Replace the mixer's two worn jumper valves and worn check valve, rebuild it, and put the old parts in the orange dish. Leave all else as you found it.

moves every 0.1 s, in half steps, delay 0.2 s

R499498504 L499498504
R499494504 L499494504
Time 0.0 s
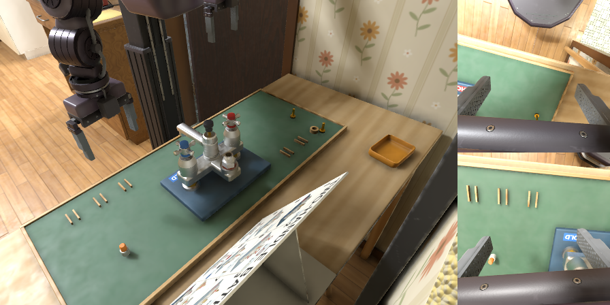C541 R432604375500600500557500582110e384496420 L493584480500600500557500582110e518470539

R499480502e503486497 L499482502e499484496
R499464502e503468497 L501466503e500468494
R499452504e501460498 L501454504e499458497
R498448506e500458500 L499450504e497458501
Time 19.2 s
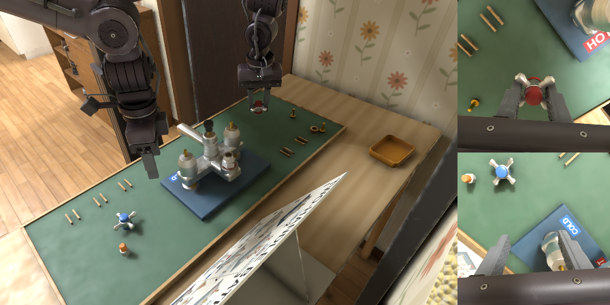C541 R458609364500600500486500599062e391507354 L518620427500600500400500500030e542509483

R544506537500496500500 L521548531e500532519
R531524526500496500500 L514542522e498532512
R516532514 L508536513
R504528506501498498500 L502528505
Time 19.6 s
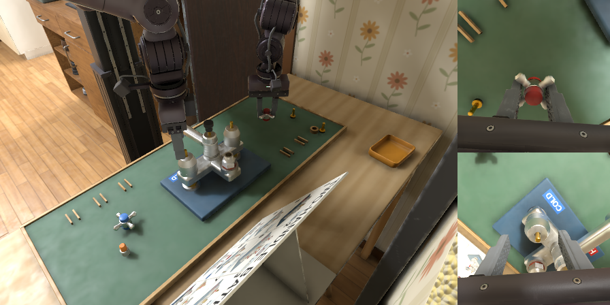C541 R470608374499600500483500599062e404506358 L524632435500600500400500500030e542515490

R497516501 L497512501
hold
hold
hold
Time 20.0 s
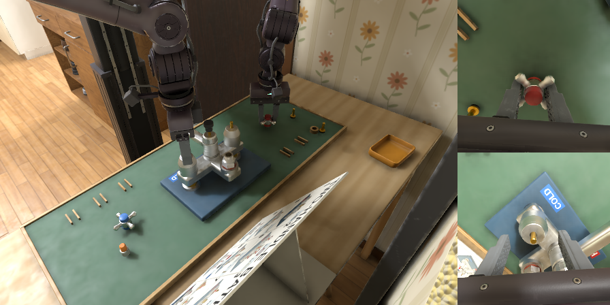C541 R472613375500600500482500598062e407510359 L525638436500600500400500500030e542519490

hold
hold
R494500498 L497498497
hold
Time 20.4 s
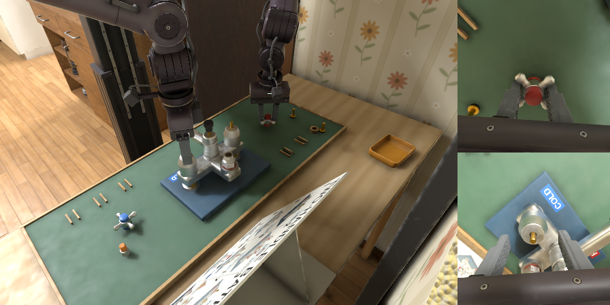C541 R472613375500600500482500598062e407510359 L525637436500600500400500500030e542519490

hold
hold
R496516501 L497514501
R496534501 L497528501500500500522
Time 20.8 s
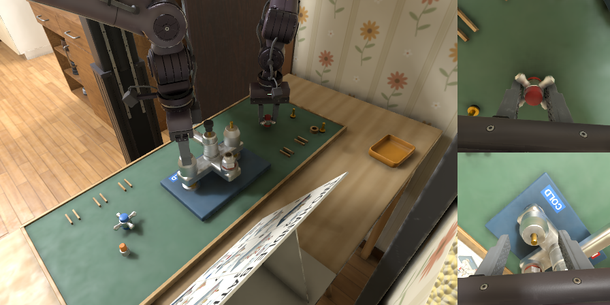C541 R471613375500600500482500598062e407510359 L525637436500600500400500500030e542519490

R496536501500498500500 L496522501
R497528501500498500460 L498508499
R497518501500500500460
R497510501500500500460
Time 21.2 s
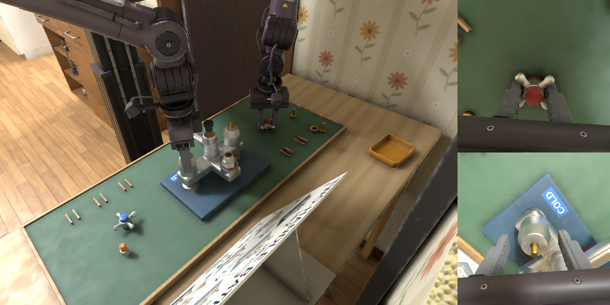C541 R471619375500600500481500598062e408513359 L525642436500600500400500500032e541521488

hold
R497498501498500499460
R497498501500500500460
R497498501500500500490
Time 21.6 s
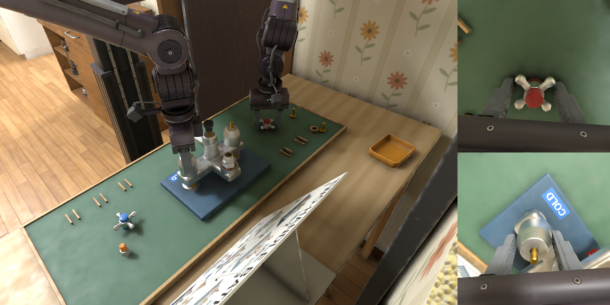C541 R471622375500600500481500598044e409515360 L525642436500600500400500500052e541521488

R498498499500500500490
R497498501500500500490
hold
hold
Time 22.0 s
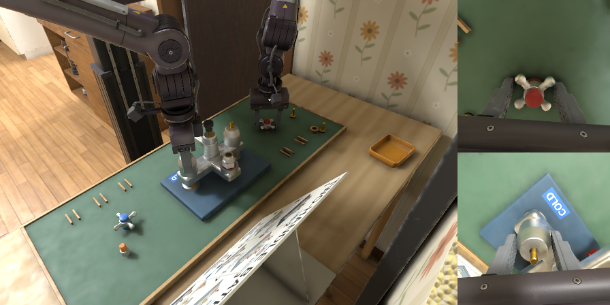C541 R471622375499600500481500598044e409515360 L525642436500600500400500500052e541521488

hold
R498476499 L497474501
R498452499 L496448499500500500510
R497434501e489464494 L490432492
R493430502e491458495 L479428482
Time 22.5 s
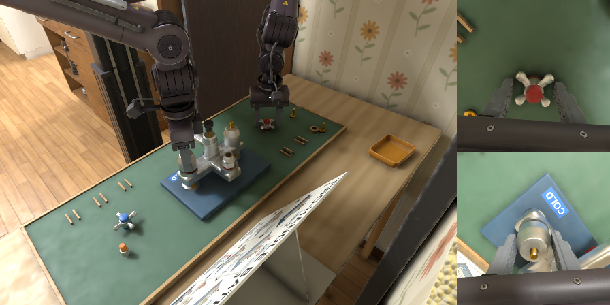C541 R471618375499600500481500598044e408514360 L525638436500600500400500500052e542520489

R482436498500506500500 L466426463
R464452494500512500500 L455426446
R438488489500518500500 L448430437
R421522485501524498500 L445434434
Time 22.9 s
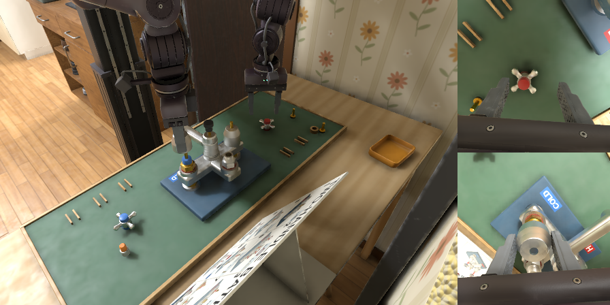C541 R470605375500600500483500599044e405506358 L521624431500600499400500500062e542513489

R416546485500530500500 L443444433
R422556487500534500500 L443452433e477482426
R436564490500536500500e455530497 L448466437e474486429
R450566493500536500500 L454484444e471500433
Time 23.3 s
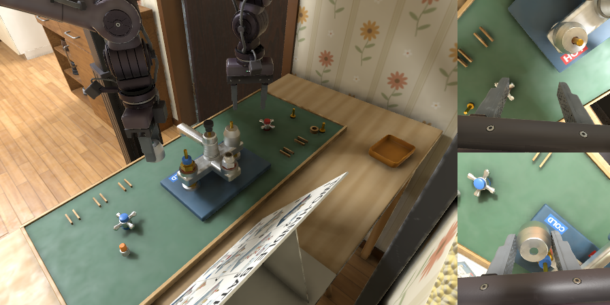C541 R452610371500600500505500600044e390508354 L508609415500600500400500500062e540509476

R461564495500536500500 L464508458e470508445
R471562498500534500500 L475526470
R483552500500534500500 L486530485
R491544501500532500500 L494528498
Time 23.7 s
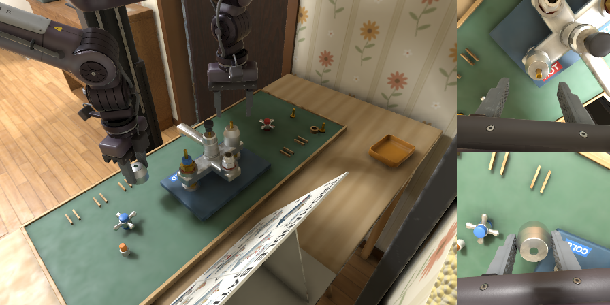C541 R441625370500600500532500595044e381516354 L499608403500600501400500500062e534508462

R497534501498528499500 L499516502
R499526504498522499500
R499514502500512500500
R499502502500504500500
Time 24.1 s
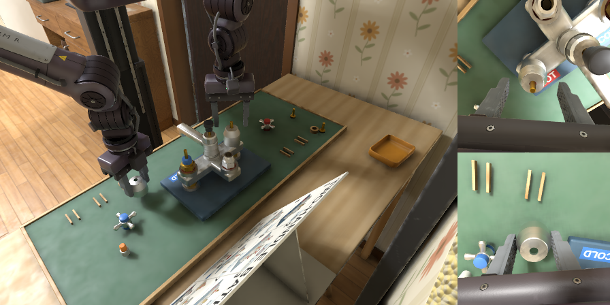C541 R440635369500600500553500585044e380522355 L497613401500600500400500500062e532511458

hold
hold
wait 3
R501498503 L501500504
hold
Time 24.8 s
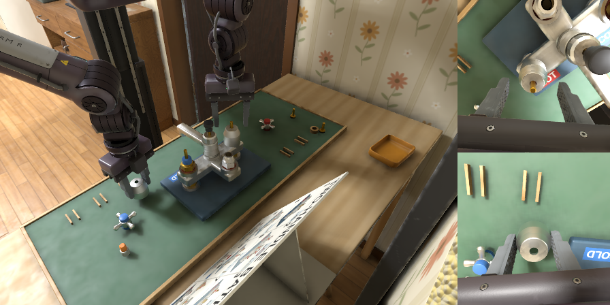C541 R440636369500600500556500583044e380524356 L497613401500600500400500500062e532511459

L501498504
hold
hold
R499512504 L499518502
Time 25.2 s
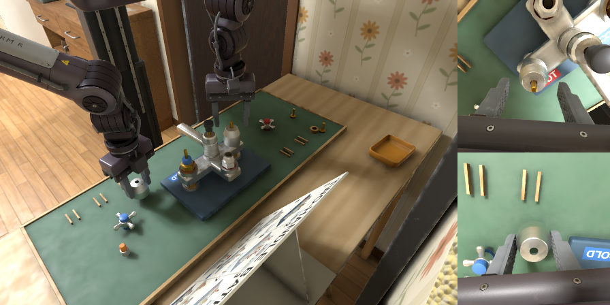C541 R440636369500600500556500583044e381524356 L498613402500600500400500500062e532511459

R499526504500500500519 L499534502
R499520504 L499536502
R502506501 L499528502498500499460
R499500502 L499518502498500499460
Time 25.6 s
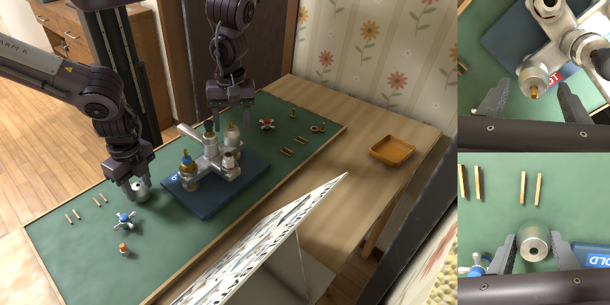C541 R440640370500600500556500583044e382526356 L498617402500600500400500500062e531513458

L499508504500500500460
L499502502500500500460
L499500502500500500460
L499500502500500500490
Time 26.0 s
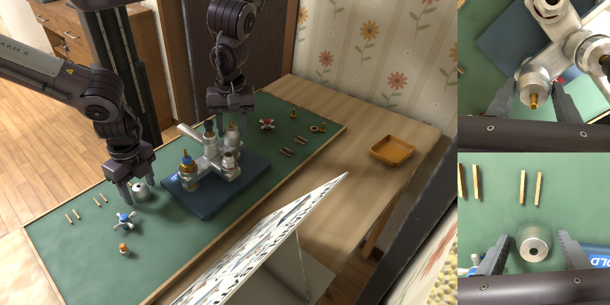C541 R440641370500600500556500583063e382526356 L498621402500600500400500500042e531516458

L499500502500500500490
L499500502500500500490
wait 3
R499476502e501484496 L499474502
R499452502500500500482e496474494 L499448502
R506438502500502500500e494470494 L499432502
R511432506500504500500e496472494 L502428505
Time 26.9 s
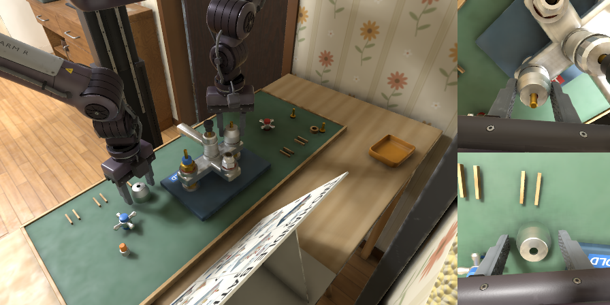C541 R440639370500600500556500583063e381525356 L498619402500600500400500500042e531515458

R525424509500504500500e512470496 L519442517
R541420510500506500500e529470497 L541464529
R557424512499508502500e543472498 L563498543
R565430514499508502500e559472502 L576524554
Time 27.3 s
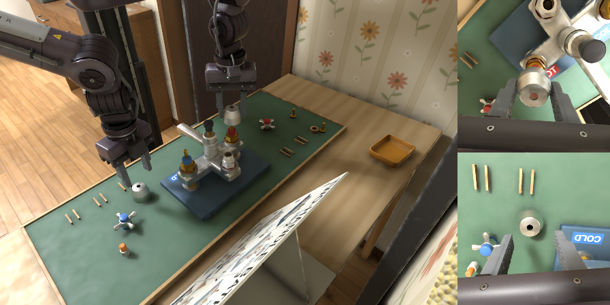C541 R443624370500600500558500581046e380518354 L499605403500600500400500500042e534507462

R569440516500508500500 L580538556
R569454514500508500500 L580540556
R565476514500508500500 L576544554
R557496514500508500500 L573546551
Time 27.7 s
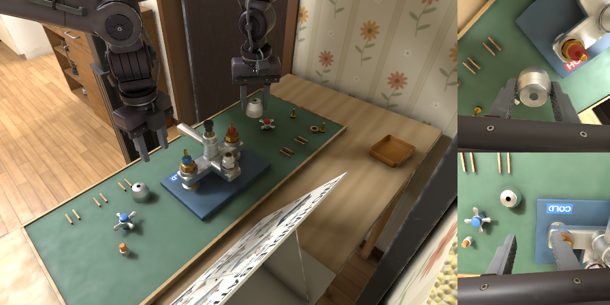C541 R457608373500600500563500578045e391512355 L515609413500600500400500500042e539508475

R541518510500508500500 L569548550
R524532504500508500500 L566548547e504512531
R508534501500506500500 L558546541e502512520
R502526501499504497500 L548542534e500518513
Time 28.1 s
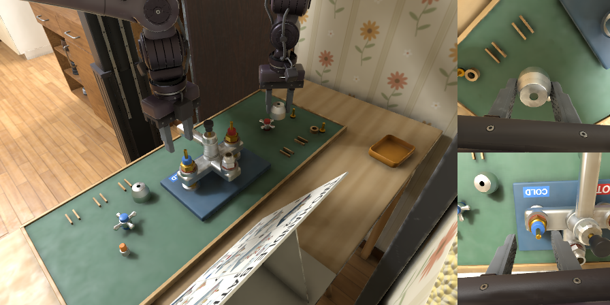C541 R469606375500600500567500574045e403513357 L530618423500600500400500500042e542511487

R497514501499504497500 L537540528e499518504
L528536523
R496498501500500500500 L518530515
L510524508
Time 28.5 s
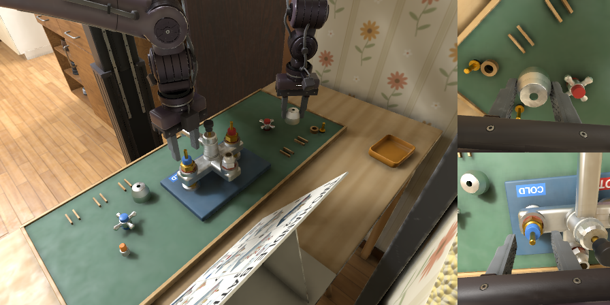C541 R471613375500600500571500571045e405516359 L544630432500600500400500500042e543514491

L501514503
L497502501
hold
L497496501
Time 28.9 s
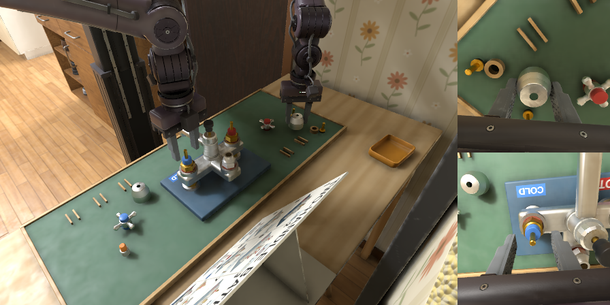C541 R471613375500600500571500571045e405516359 L547636434500600500400500500042e542517490

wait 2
R496500499 L496496499
hold
L496496499
hold
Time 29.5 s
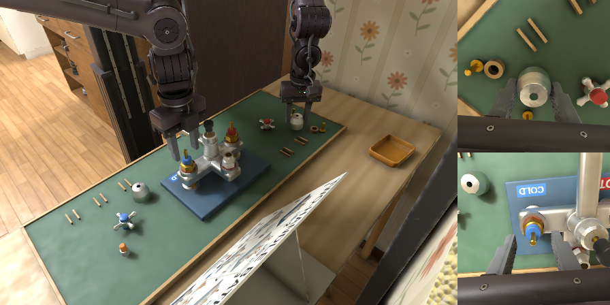C541 R471613375500600500571500571045e405516359 L547636434500600500400500500042e542517490

hold
hold
R497516501 L497512501
R496532501 L497526501500500500520
R496536501 L497520501
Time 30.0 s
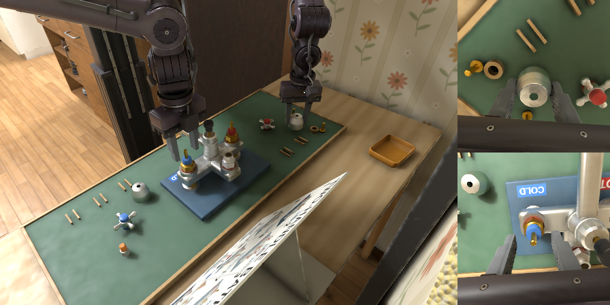C541 R471613375500600500571500571045e405516359 L547636434500600500400500500042e542517490

R498528499500500500460 L498506499
R498518499500500500460
R497508503501500498460
R497502501
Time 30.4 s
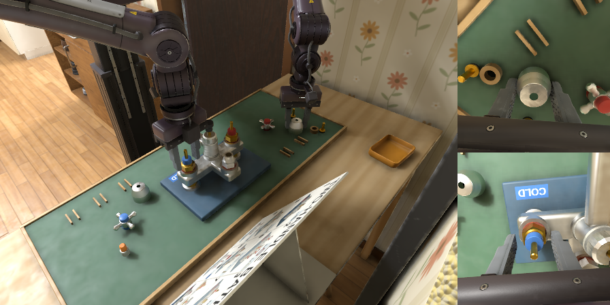C541 R471621375499600500571501571045e406520360 L547640434500600500400500500045e542519489

R498500499500500500465
hold
L497498501
hold
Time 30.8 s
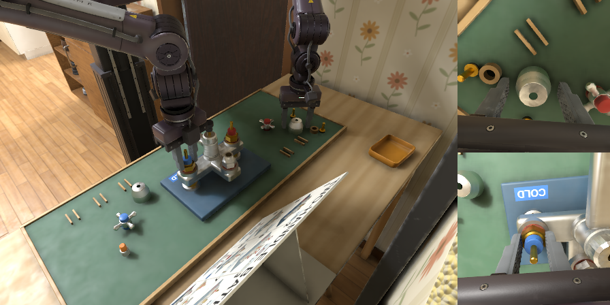C541 R471621375500600500571500571030e406520360 L547640434500600500400500500062e542519489

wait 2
R498500499500454500500 L497474501
R498500499500408500500e518472502 L494448498500500500466
R497500501500392500500 L482434491
R497500501500390500500 L464430487
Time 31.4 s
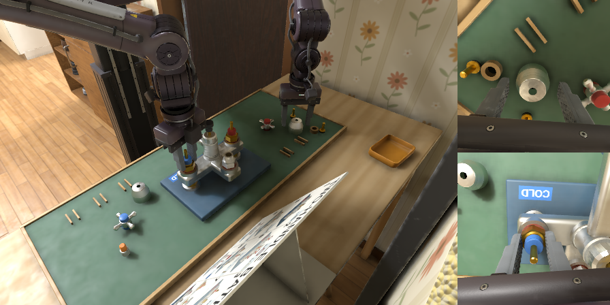C541 R471621375500600500552500585030e406520360 L547636434500600500400500500062e542518490

R497500501501390498500e520470505 L444430478
R497500501501392498500 L430438476e500472481
R497500501500392500500 L430446476e499478474
R497500501500392500500 L438454476
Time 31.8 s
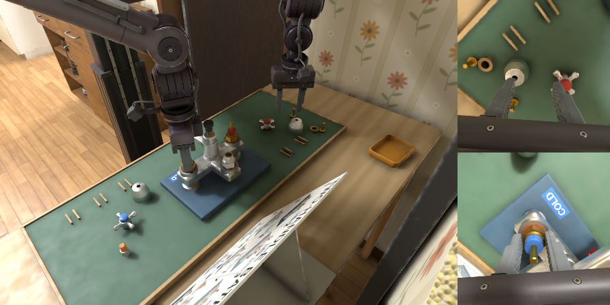C541 R471621375500600500471500596030e410512360 L537621430500600500400500500041e543512493

R497500501500392500500 L446464479500500500500
R497500503500392500500e513486507 L453472483
R497500503500392500500e509496505 L462478489
R497500503500392500500e504500501 L469482491
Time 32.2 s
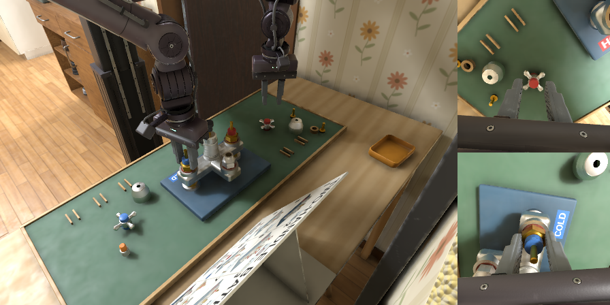C541 R471621375500600500410500543030e414505362 L525612426500600500400500500028e543508489

R497500503500392500500e504502501 L483488494
R497500503500392500500e502506501
R497500503500392500500e502504501
R495500502500392500500e502502501
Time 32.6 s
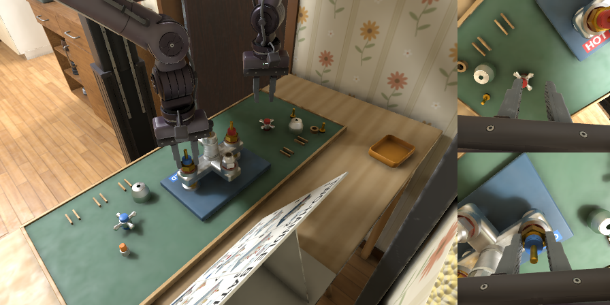C541 R471621375500600500408500462030e415504362 L520609424500600500400500500028e542507486

R495500502502392501500e502506501
R495500502502392501500e502506501
R495500502500392500500e507502505
R495500502500392500500e502504501
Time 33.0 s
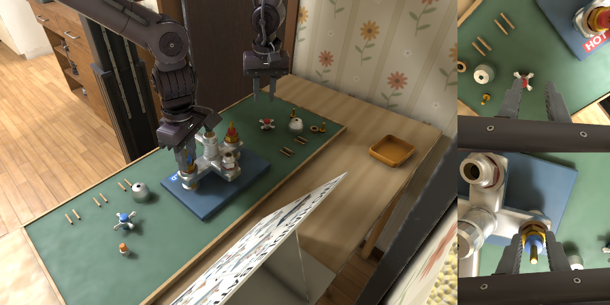C541 R471621375500600500466500406030e414504362 L520609424500600500400500500028e542507486

R495500502500392500500e500510500
R496500501500392500500e504500501
R496502501500392500500e504502501
R496502501500396500512e502506501
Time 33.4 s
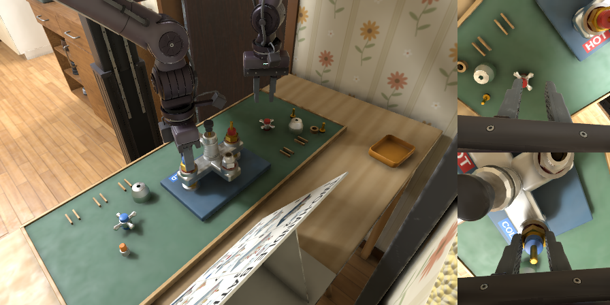C541 R471621375500600500547500412030e414504362 L520609424500600500400500500028e542507486

R496502501500414500500
R496502501500438500500
R496502501500466500500
hold
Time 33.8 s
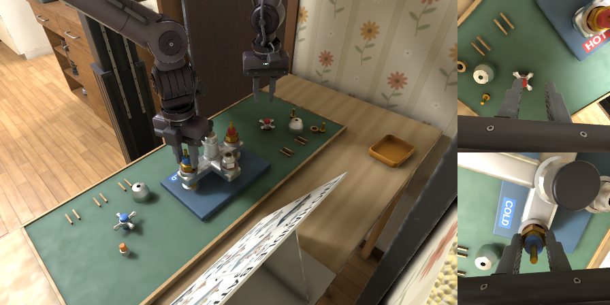C541 R471621375500600500593500464037e415503363 L520609424500600500400500500028e542507486

hold
hold
hold
R498496499500516500500
R498496499500536500500
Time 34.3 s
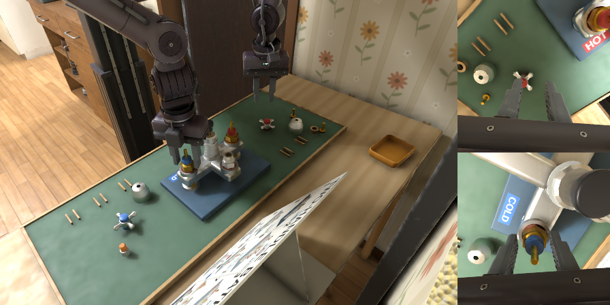C541 R471622375500600500596500473042e416502363 L520609424500600500400500500028e542507486

R497498501500566500500
R497498501500594500500
R496500501500606500500
R496500499500608500500
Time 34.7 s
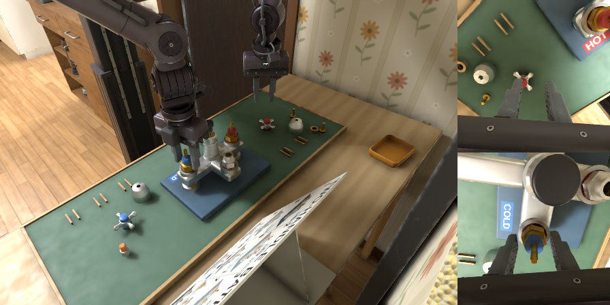C541 R471621375500600500579500439042e414504362 L520609424500600500400500500028e542507486

R498498499500608500500
R497498501500608500500
R497500503500608500500
R497500501500608500500
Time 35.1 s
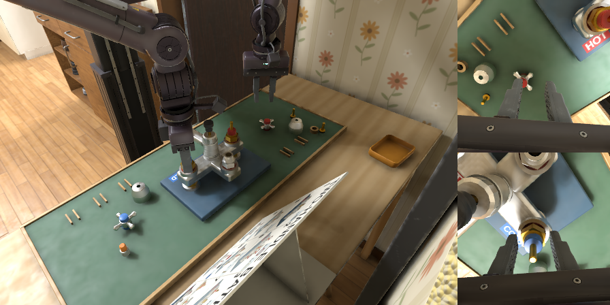C541 R471621375500600501508501400042e410512360 L520609424500600500400500500028e542507486

R498498499497608501500
R498498499497608501500e497524503
R499500502500608500500
R497500503500608500500
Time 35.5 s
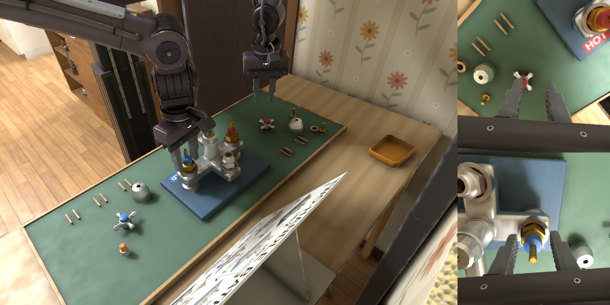C541 R471621375500600500431500427042e407519360 L520609424500600500400500500028e542507486

R497500501500608500500
R497498501500608500500e492522504
R497498501500608500500e499506502
R497498501498606499500e504502501
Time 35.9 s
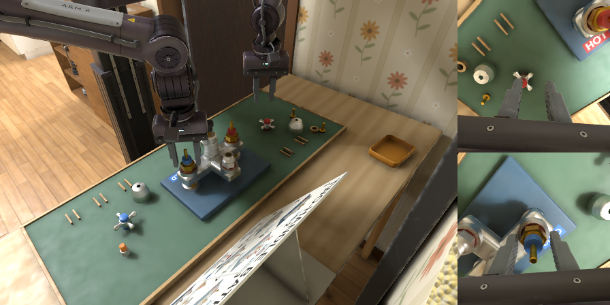C541 R471621375500600500400500503042e404525360 L520609424500600500400500500028e542507486

R499498502498606499500e504498501
R497500501500608500500e506500502
R498498499500610500500e506500502
R497498501500608500500e506502502
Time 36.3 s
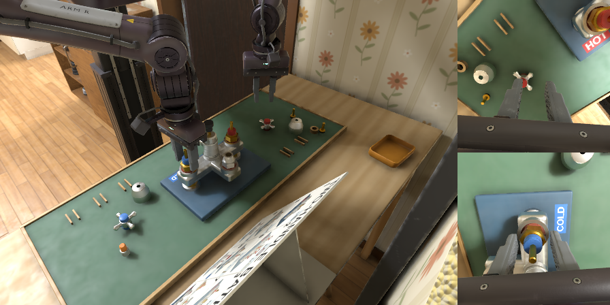C541 R471621375500600500434500575042e404526360 L520609424500600500400500500028e542507486

R497498501500608500500e504498501 L497498501
R497500501500608500500e501506503
R497498501500608500500e504500501
R497498501500604500460
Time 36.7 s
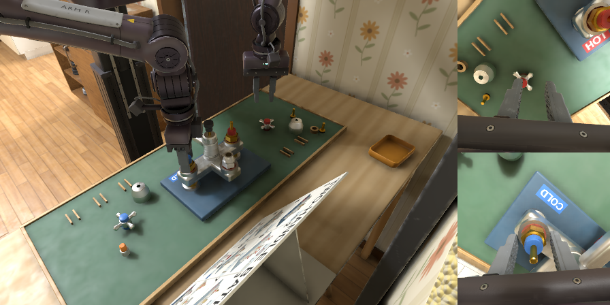C541 R471621375500600500513500599042e404526360 L520609424500600500400500500028e542507486

R499498502500584500500e501508503
R497500501500562500500
R498498499501534498500
hold
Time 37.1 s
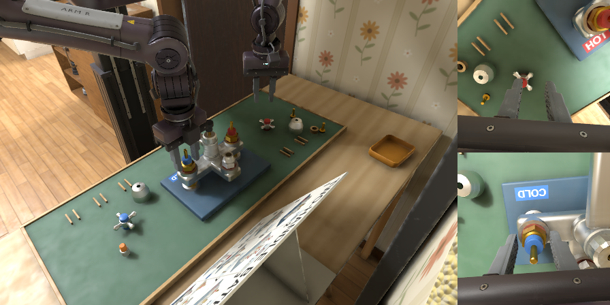C541 R471621375499600500574500567042e404527360 L520609424500600500400500500028e542507486

hold
hold
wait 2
R496500501500454500500
R496500501500408500500
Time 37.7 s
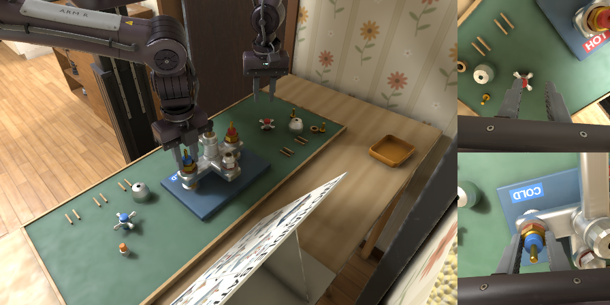C541 R471621375500600501580500560030e403528360 L520609424500600500400500500028e542507486

R496500501498392499500e515476499
R496500501498390499500
R496500501500392500500
R496500501500392500500e521470501
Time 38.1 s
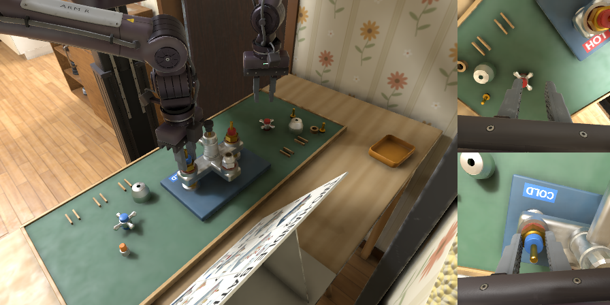C541 R471621375500600500536500593030e404525360 L520609424500600500400500500028e542507486

R496500501500392500500
R496500501500392500500
R496500501500392500500
R496500501500392500500
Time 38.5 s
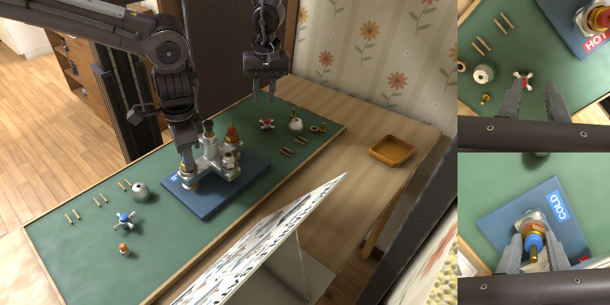C541 R471621375500600500455500589030e407518360 L520609424500600500400500500028e542507486

R496500501500392500500e523470506
R497500501500392500500
R497500501500392500500
R497500501500392500500e523472508
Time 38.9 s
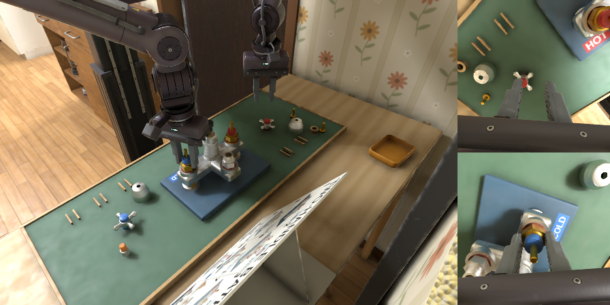C541 R471621375500600500404500527030e410512360 L520609424500600500400500500028e542507486

R497500501500392500500
R496500501500392500500e514482507
R496500501500392500500e504498501
R497500501500392500500
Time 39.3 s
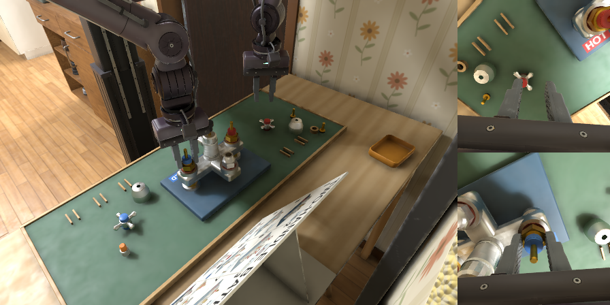C541 R471621375500600500416500447030e414505362 L520609424500600500400500500028e542507486

R497500501501392498500e507500505
R497500501501392498500e500508500
R497500501500392500500e502508501
R497502501500392500500e499506497
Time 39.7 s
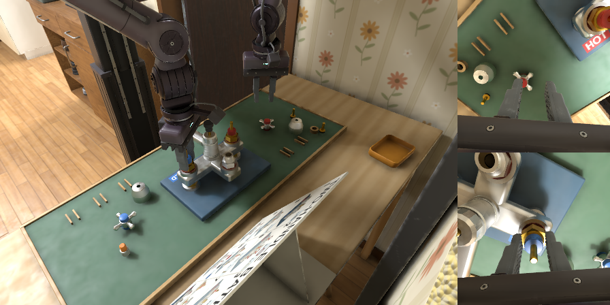C541 R471621375500600500483500401030e415503363 L520609424500600500400500500028e542507486

R497502501500392500500e499506497
R497502501500392500500e504502501
R497502501502392501500e504502501
R497502501502396501512
